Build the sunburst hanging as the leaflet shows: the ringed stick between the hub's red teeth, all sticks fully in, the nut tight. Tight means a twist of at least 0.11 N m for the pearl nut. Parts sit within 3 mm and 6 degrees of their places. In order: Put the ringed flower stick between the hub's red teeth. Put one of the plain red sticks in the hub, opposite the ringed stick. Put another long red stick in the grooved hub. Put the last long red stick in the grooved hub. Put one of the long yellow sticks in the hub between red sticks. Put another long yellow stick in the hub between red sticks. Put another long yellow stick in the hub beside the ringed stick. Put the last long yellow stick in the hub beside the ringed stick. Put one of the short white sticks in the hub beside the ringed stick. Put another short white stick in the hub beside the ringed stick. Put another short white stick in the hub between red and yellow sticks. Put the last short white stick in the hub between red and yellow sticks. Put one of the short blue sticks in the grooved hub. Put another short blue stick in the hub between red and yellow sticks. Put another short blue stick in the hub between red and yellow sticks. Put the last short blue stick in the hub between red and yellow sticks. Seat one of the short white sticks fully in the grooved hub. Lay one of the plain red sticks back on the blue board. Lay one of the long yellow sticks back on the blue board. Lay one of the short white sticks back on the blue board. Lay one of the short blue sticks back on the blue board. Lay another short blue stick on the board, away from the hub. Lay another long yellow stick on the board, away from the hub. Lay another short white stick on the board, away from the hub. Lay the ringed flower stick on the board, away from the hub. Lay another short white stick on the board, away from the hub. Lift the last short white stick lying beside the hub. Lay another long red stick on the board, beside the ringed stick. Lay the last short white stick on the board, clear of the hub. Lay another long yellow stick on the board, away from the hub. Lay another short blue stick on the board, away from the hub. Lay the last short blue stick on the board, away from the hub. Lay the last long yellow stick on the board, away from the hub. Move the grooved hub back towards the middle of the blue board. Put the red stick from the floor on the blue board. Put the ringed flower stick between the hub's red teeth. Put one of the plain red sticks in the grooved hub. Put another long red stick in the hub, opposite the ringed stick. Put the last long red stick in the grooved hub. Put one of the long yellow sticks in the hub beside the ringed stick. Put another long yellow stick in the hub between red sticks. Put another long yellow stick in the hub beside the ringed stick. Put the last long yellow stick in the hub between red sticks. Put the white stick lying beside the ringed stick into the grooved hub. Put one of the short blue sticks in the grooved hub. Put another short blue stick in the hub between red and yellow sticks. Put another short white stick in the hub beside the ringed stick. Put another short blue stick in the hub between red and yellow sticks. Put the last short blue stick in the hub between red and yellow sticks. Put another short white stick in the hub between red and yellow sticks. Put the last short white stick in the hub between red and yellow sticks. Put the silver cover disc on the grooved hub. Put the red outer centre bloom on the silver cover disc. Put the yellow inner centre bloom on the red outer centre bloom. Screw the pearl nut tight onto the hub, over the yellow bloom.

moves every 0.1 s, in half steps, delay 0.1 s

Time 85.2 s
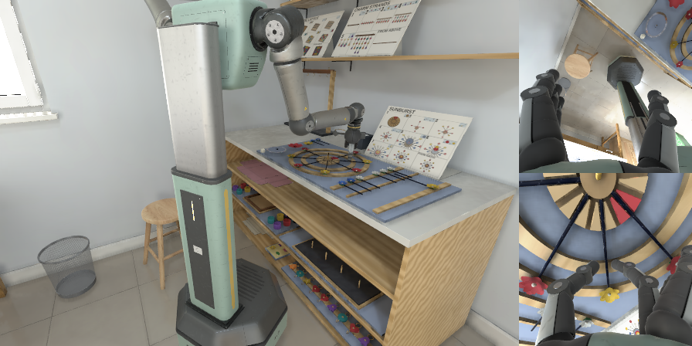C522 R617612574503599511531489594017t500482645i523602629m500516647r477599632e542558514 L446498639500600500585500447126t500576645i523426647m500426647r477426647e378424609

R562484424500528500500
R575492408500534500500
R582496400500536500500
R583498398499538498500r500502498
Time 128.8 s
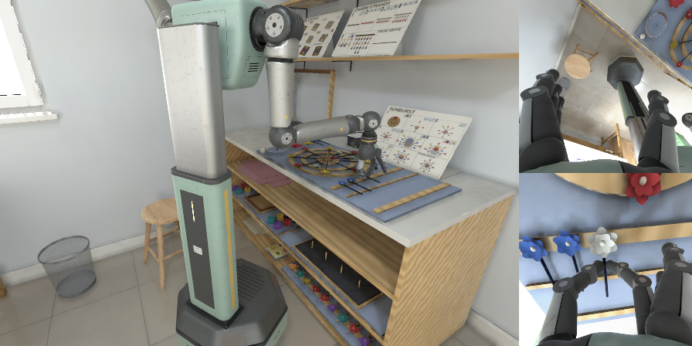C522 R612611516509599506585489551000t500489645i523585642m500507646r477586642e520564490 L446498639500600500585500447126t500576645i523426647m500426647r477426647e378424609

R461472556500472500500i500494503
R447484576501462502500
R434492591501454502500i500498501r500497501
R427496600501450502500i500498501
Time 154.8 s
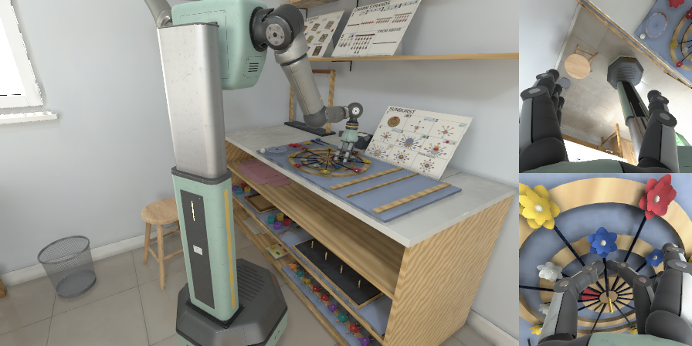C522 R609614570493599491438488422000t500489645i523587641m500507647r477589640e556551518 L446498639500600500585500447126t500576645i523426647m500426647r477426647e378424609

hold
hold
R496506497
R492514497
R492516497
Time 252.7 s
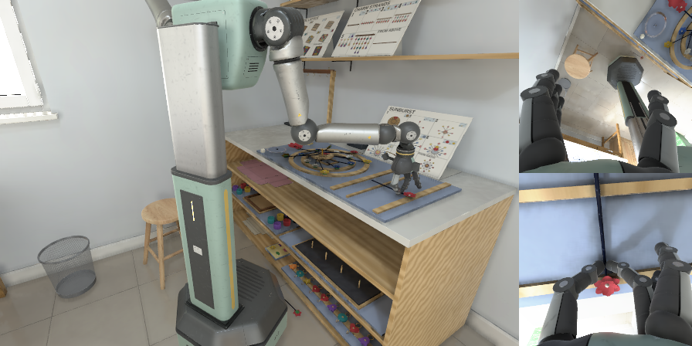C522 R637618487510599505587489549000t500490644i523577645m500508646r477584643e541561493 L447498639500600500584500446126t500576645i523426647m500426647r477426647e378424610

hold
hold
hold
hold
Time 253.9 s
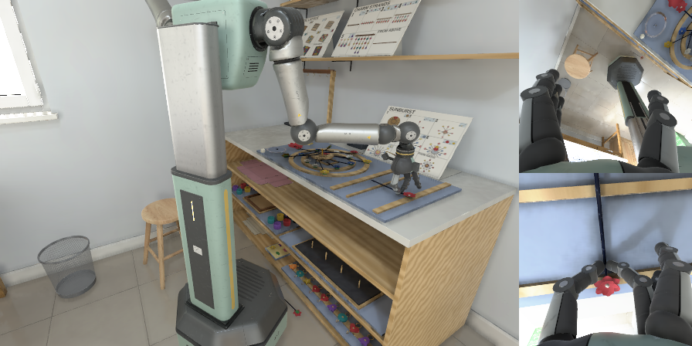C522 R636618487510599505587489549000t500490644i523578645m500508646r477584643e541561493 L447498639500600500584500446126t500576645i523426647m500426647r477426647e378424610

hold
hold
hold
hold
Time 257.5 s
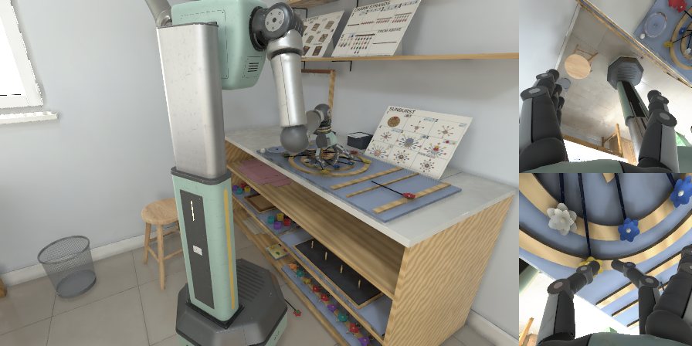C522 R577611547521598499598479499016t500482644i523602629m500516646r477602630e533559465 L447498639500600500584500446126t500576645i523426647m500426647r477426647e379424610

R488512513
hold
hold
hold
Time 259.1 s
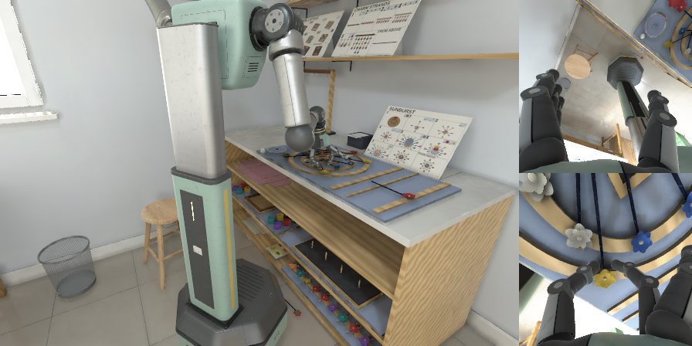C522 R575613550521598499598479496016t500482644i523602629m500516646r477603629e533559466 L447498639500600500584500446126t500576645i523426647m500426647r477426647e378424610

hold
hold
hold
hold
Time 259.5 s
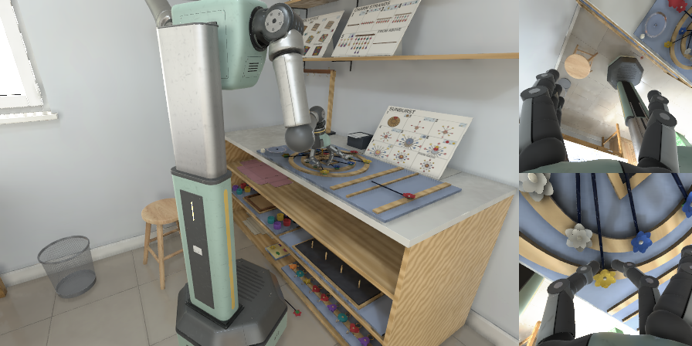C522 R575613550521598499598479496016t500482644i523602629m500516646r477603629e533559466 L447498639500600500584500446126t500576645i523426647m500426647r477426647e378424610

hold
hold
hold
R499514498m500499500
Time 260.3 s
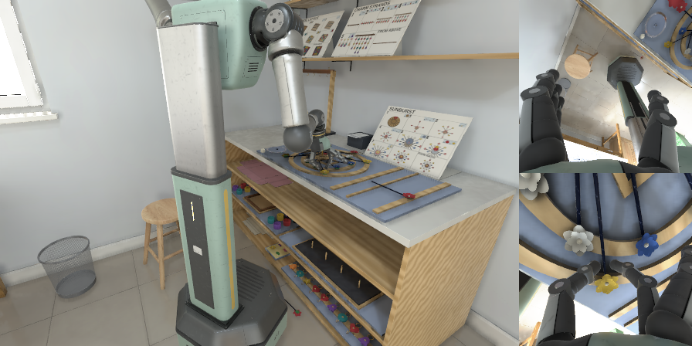C522 R575618550521598499598479496010t500485644i523602629m500513647r477603629e531560466 L447498639500600500584500446126t500576645i523426647m500426647r477426647e378424610

Rt500504500m500495500
Rm500495500
Rt500504501m500495500
Rt500501500m500497499
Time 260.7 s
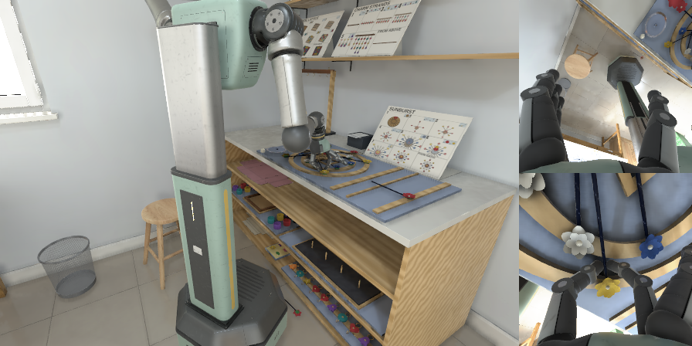C522 R575619550521598499598479496003t500488645i523602629m500508647r477603629e530560467 L447498639500600500584500446126t500576645i523426647m500426647r477426647e378424610

Rt500504498i500497502m500492496r500497502
Rt500505497i500494505m500490495r500494505
Ri500494505r500494505
Rt500507497i500494505m500490496r500494505
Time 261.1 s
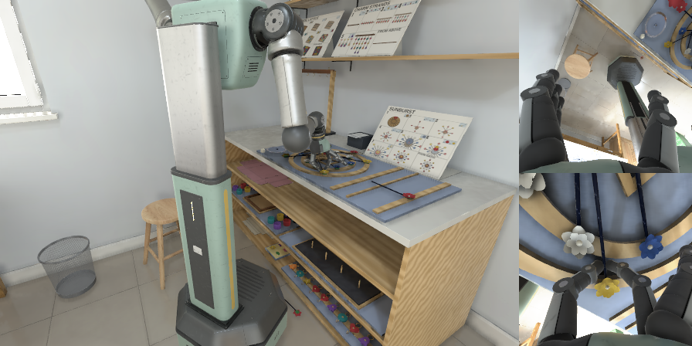C522 R575619550521598499598479496001t500489645i523599632m500507646r477599632e530560467 L446498639500600500584500446126t500576645i523426647m500426647r477426647e378424610

Ri500494505r500494505
Ri500493504r500493505
Ri500493504r500493505
Ri500493504r500494504
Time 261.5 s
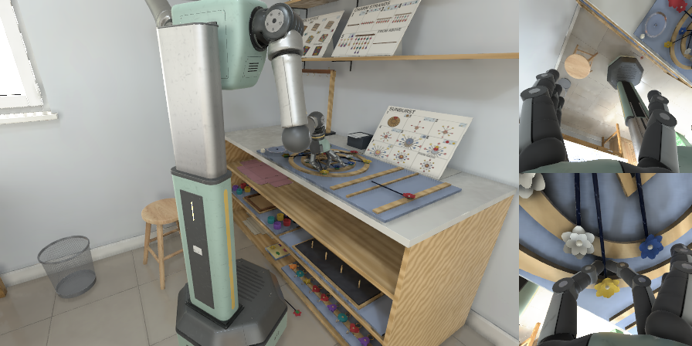C522 R575619550521598499598479496000t500489644i523591638m500507647r477592638e530560467 L446498639500600500584500446126t500576645i523426647m500426647r477426647e378424610

Ri500494504r500494503
hold
Ri500494503r500496502
Ri500493503r500495503
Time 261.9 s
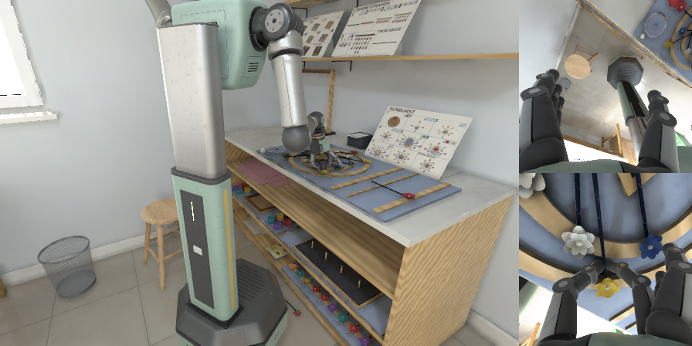C522 R575619550521598499598479496000t500489644i523584642m500507647r477585642e530560467 L447498639500600500584500446126t500576645i523426647m500426647r477426647e378424610

Ri500494503r500494503
hold
hold
hold
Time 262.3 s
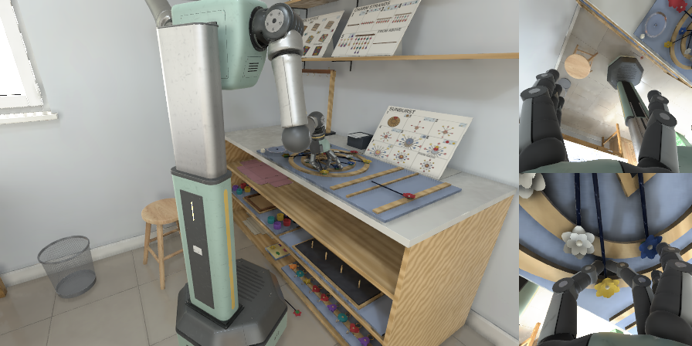C522 R575619550521598499598479496000t500489644i523579644m500507647r477579645e530560467 L446498639500600500584500446126t500576645i523426647m500426647r477426647e378424610

hold
hold
hold
hold
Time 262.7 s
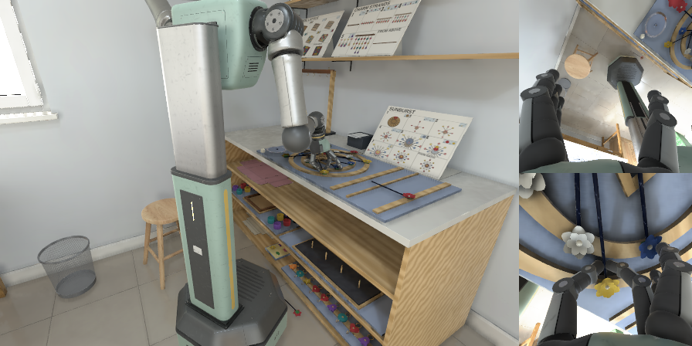C522 R575619550521598499598479496000t500489644i523579645m500507647r477578645e531560466 L446498639500600500584500446126t500576645i523426647m500426647r477426647e378424610

R499490498
R499480498
R501472497
R504466495
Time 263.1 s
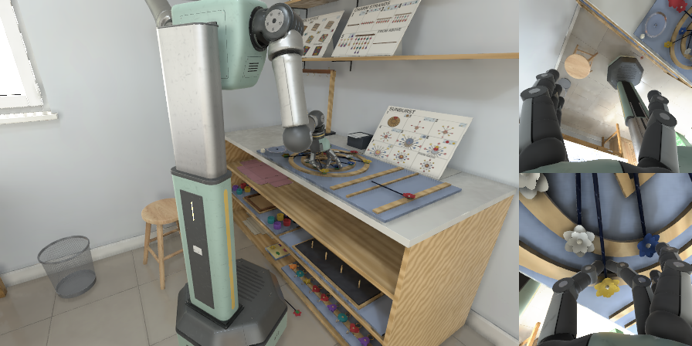C522 R575616550521598499598479497000t500489644i523578645m500507647r477578645e532559466 L446498639500600500584500446126t500576645i523426647m500426647r477426647e378424610

R514464488500498500500
R527466477499494503500
R544474464499490503500
R564484449501486502500
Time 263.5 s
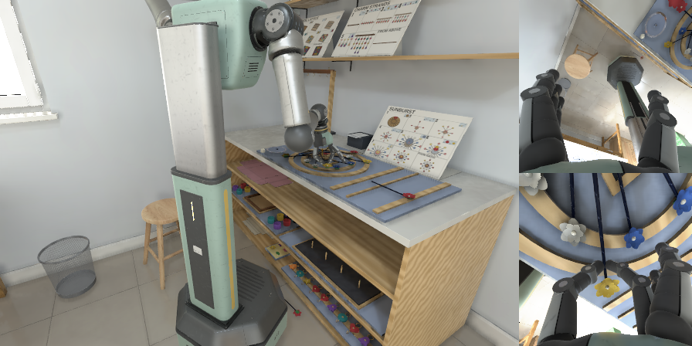C522 R579609547520598500598480500000t500489644i523578645m500507647r477578645e529560465 L447498639500600500584500446126t500576645i523426647m500426647r477426647e378424610

R582492436500482500500
R594498425498480501500
R600500419498480501500
R600500419499480503500
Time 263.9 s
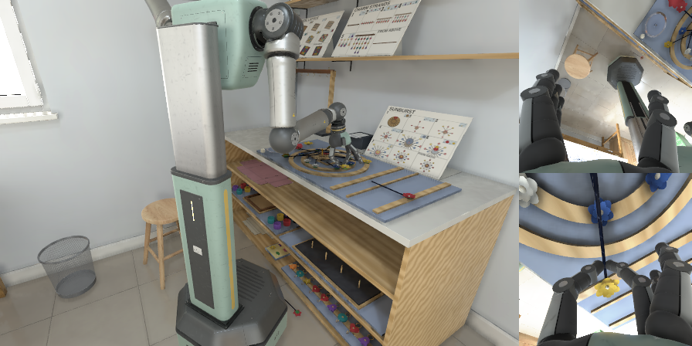C522 R598607532518598503597482513000t500489644i523578645m500507647r477578645e517563477 L446498639500600500584500446126t500576645i523426647m500426647r477426647e378424610

R601500421499478503500
R601500421498478501500
R601500421498478501500
R601500421498478501500
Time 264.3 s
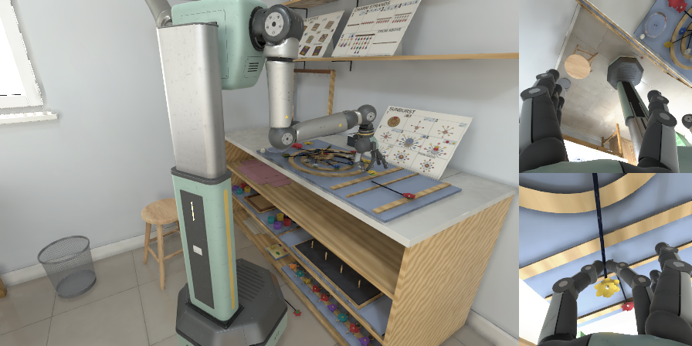C522 R619608515515599505594484529000t500489644i523578645m500507647r477578645e526564492 L447498639500600500584500446126t500576645i523426647m500426647r477426647e378424610

R599506422498480501500
R591514428498480501500
R575518441497484499500
R558520455497488499500
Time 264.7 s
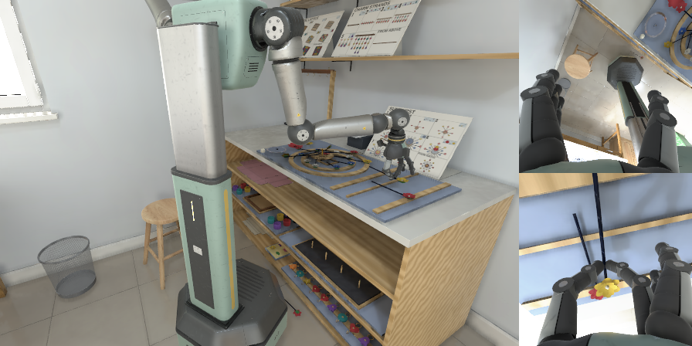C522 R642611498513599506588486544000t500489644i523578645m500507647r477578645e544560495 L447498639500600500584500446126t500576645i523426647m500426647r477426647e378424610

R535518471
R519514484499496498500
R506506495
hold
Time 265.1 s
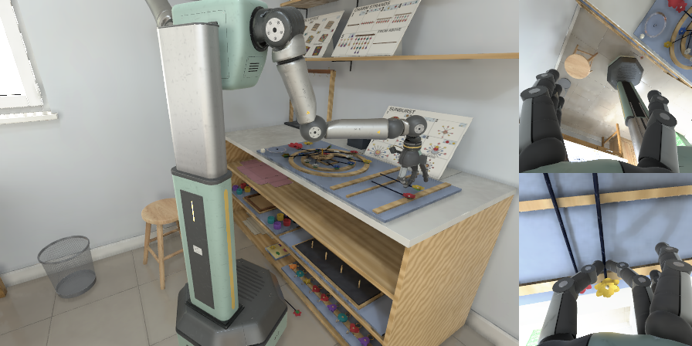C522 R648614494513599506587486548000t500489644i523578645m500507647r477578645e550559494 L447498639500600500584500446126t500576645i523426647m500426647r477426647e378424609

hold
hold
hold
hold
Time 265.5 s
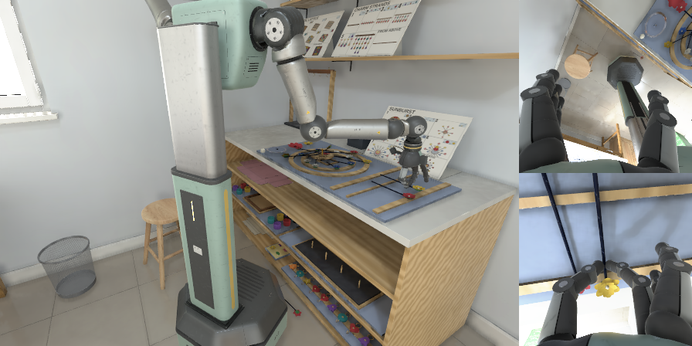C522 R648614494513599506587486548000t500489644i523578645m500507647r477578645e549559494 L447498639500600500584500446126t500576645i523426647m500426647r477426647e378424610

R496498497
hold
hold
hold
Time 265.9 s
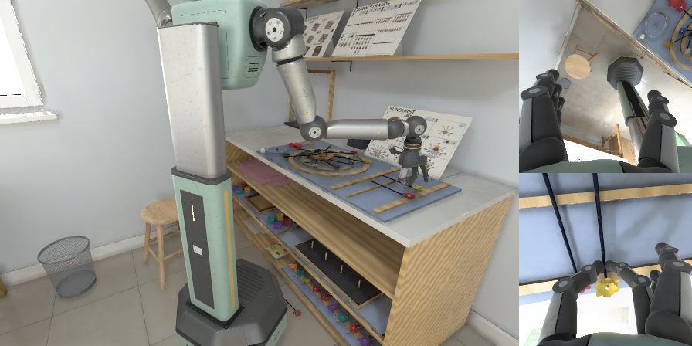C522 R647614494513599506587486548000t500489644i523578645m500507647r477578645e549559494 L447498639500600500584500446126t500576645i523426647m500426647r477426647e378424610

R500500500
hold
hold
hold
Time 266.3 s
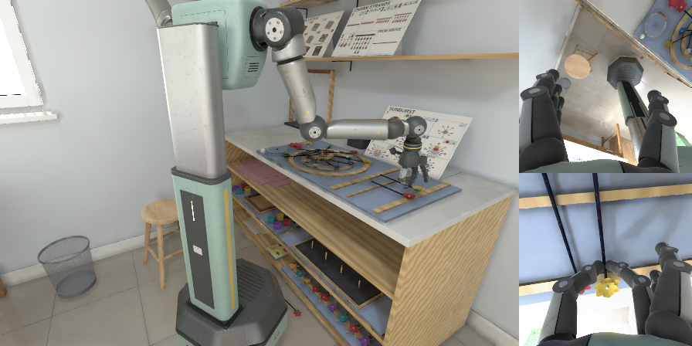C522 R647614494513599506587486548000t500489644i523578645m500507647r477578645e549559494 L447498639500600500584500446126t500576645i523426647m500426647r477426647e378424610

hold
hold
hold
hold
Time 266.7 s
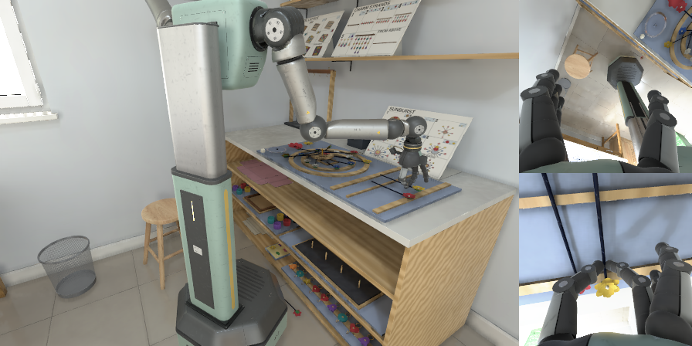C522 R647614494513599506587486548000t500489644i523578645m500507647r477578645e549559494 L447498639500600500584500446126t500576645i523426647m500426647r477426647e378424610

hold
hold
hold
hold
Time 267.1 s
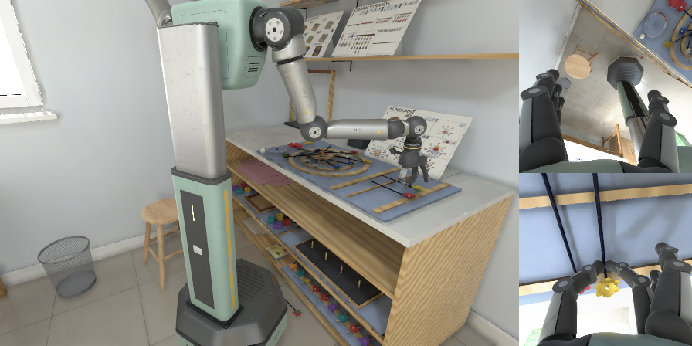C522 R647614494513599506587486548000t500489644i523578645m500507647r477578645e549559494 L447498639500600500584500446126t500576645i523426647m500426647r477426647e378424609

hold
hold
R499506498
R500514500501498502500
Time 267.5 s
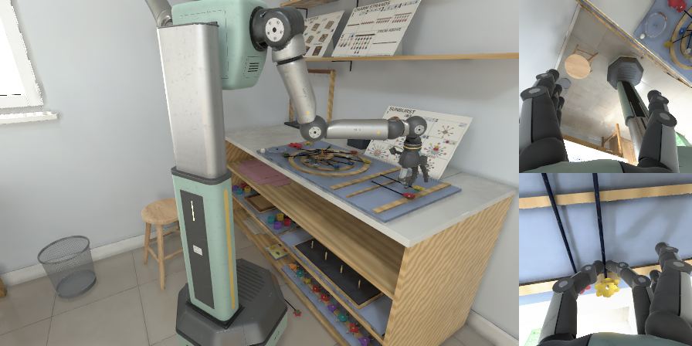C522 R647614494513599506587486548000t500489644i523578645m500507647r477578645e549559494 L447498639500600500584500446126t500576645i523426647m500426647r477426647e378424609

R500514500
R500512500
R499508498
R497504499
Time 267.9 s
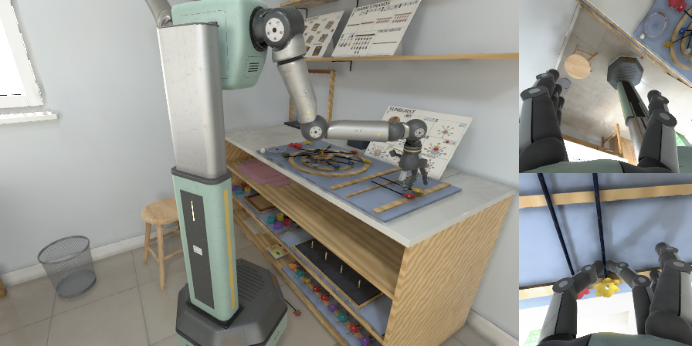C522 R648618494512599506586487549000t500489644i523578645m500507647r477578645e550558494 L447498639500600500584500446126t500576645i523426647m500426647r477426647e378424610

hold
hold
hold
hold
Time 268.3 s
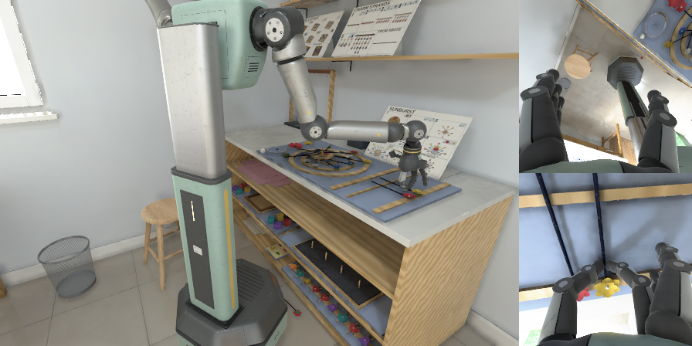C522 R648618494512599506586487549000t500489644i523578645m500507647r477578645e550558494 L447498639500600500584500446126t500576645i523426647m500426647r477426647e378424610

hold
Rt500504499m500495498
Rt500501500m500499500
Rt500499500m500501500
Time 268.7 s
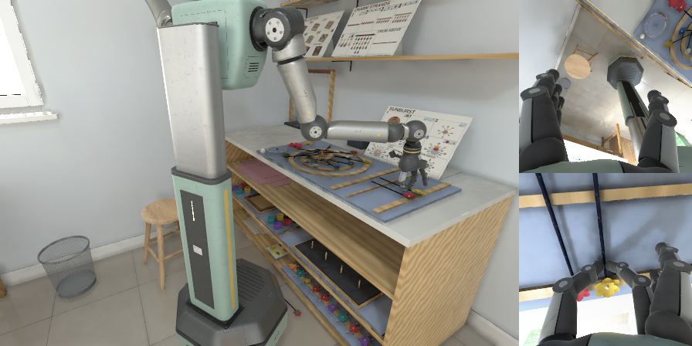C522 R648618494512599506586487549001t500488645i523578645m500507647r477578645e550558494 L447498639500600500584500446126t500576645i523426647m500426647r477426647e378424610

hold
Rt500499499m500501499
Rt500498500
Rt500495500m500504500
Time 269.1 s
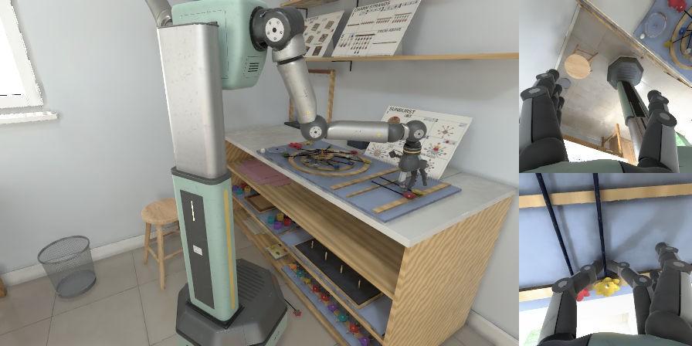C522 R648618494512599506586487549004t500487644i523578645m500509647r477578645e550558494 L447498639500600500584500446126t500576645i523426647m500426647r477426647e378424609

Rt500493500i500512494m500508500r500512494
Ri500514492m500507500r500516491
Rt500497500i500514492r500518488
Rt500500501i500513491r500513490
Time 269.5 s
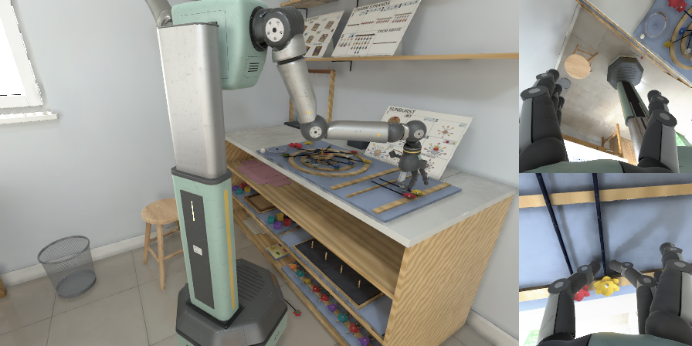C522 R648618494512599506586487549016t500481645i523588640m500515647r477590639e550558494 L447498639500600500584500446126t500576645i523426647m500426647r477426647e378424609

Rt500501500i500511492r500509492
Ri500509493r500506495
hold
Re504498512
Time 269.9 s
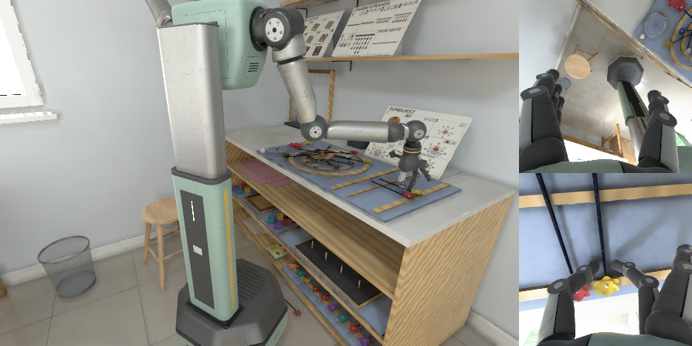C522 R648618494512599506586487549017t500482645i523601631m500516647r477601630e550558494 L447498639500600500584500446126t500576645i523426647m500426647r477426647e378424609

hold
Re507496514
hold
Re511494512
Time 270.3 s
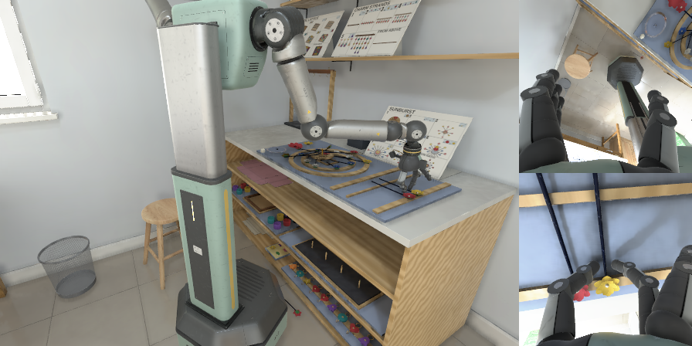C522 R648618494512599507586486549017t500482645i523602629m500516647r477602629e551558497 L447498639500600500584500446126t500576645i523426647m500426647r477426647e378424609

R498494496
R499484498
R498474501
R495464503500496500500
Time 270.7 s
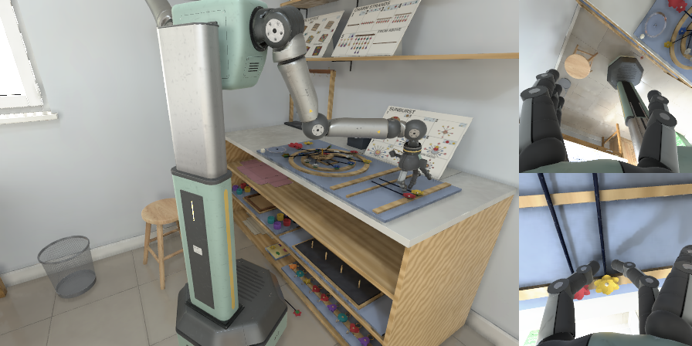C522 R648616494512599506586486549017t500482645i523602629m500516647r477602629e552558497 L447498639500600500584500446126t500576645i523426647m500426647r477426647e378424610

R485462510502488499500
R472464524502476499500
R457474540500462500500
R442484557502448499500
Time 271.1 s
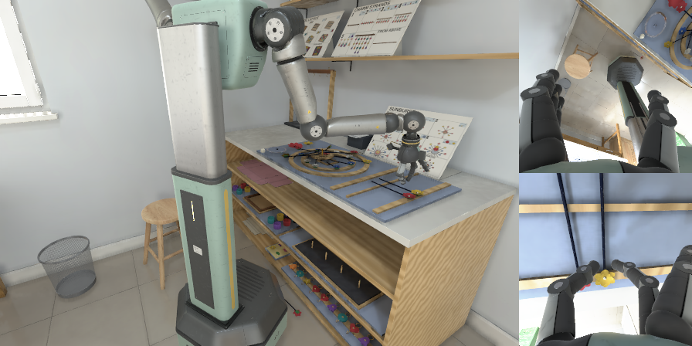C522 R643609498512599508579486560017t500482645i523602629m500516647r477602629e546560496 L447498639500600500584500446126t500576645i523426647m500426647r477426647e378424610

R429494568503438501500
R417498579503426501500e439514518
R411498586504420500500
R410498587504420500500
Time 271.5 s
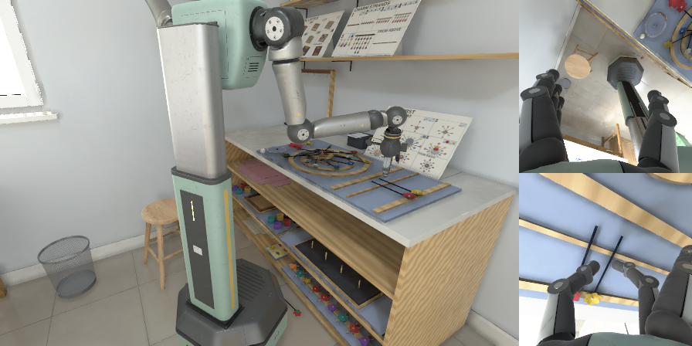C522 R627607515507599514540484590017t500482645i523602629m500516647r477602629e532563500 L447498639500600500584500446126t500576645i523426647m500426647r477426647e378424609

R410500588503418501500
R410500587503418501500
R410500589504418503500
R412500588504420503500e464498514
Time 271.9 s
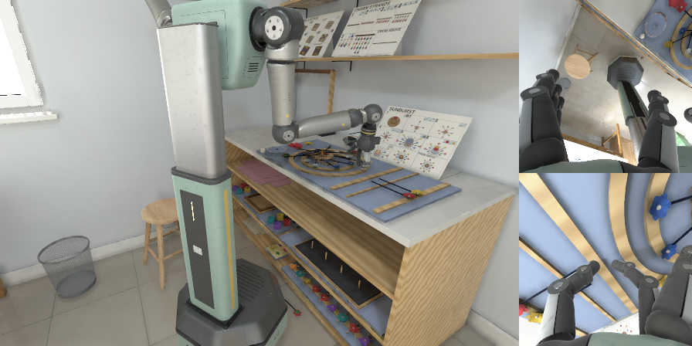C522 R607607534497599517479483596017t500482645i523602629m500516647r477602629e520563504 L447498639500600500584500446126t500576645i523426647m500426647r477426647e378424609

R410500589504418503500e471498508
R411500586504418503500e477496512
R415502584505422504500e484496513
R421508579503428505500e494498510
